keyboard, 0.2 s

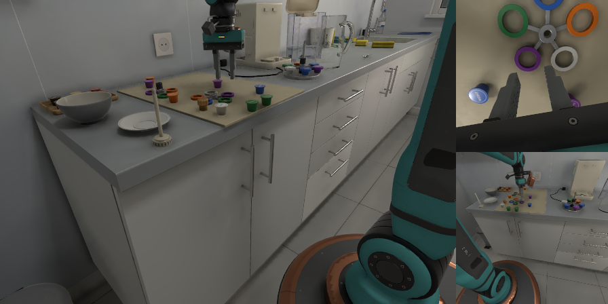R -13 164 798, 1 100 1, -98 1 22, 33. Camera 1085, -1 47 88, 100 3 0

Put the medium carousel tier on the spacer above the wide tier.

> a14 f7 s12
